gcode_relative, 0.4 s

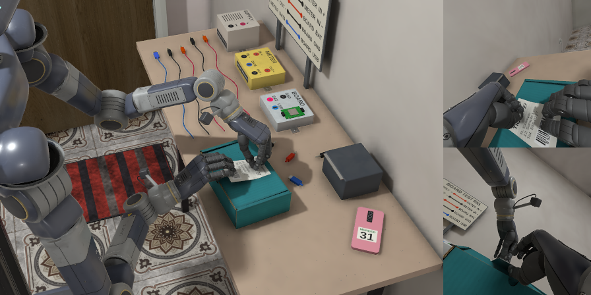R 503 2 102, 93 14 -34, 34 1 94, 20, tips 15 27 124, 21 62 125, 4 62 125, -12 62 122, -28 64 109. L 585 9 85, 1 -22 -98, -80 59 -14, 0, tips 15 -43 124, 21 -51 126, 4 -48 123, -12 -49 120, -27 -53 109. Base. Camera 202 -978 1118, 21 70 -68, 96 -29 0

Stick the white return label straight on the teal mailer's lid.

T1 G91 G1 X-18.3 Y-2.3 Z-1.0 A-0.6 B2.5 C0.0 S16.4
T1 M100 (thumb) -0.1 1.2 0.2
T2 G91 G1 X-0.3 Y0.0 Z0.2
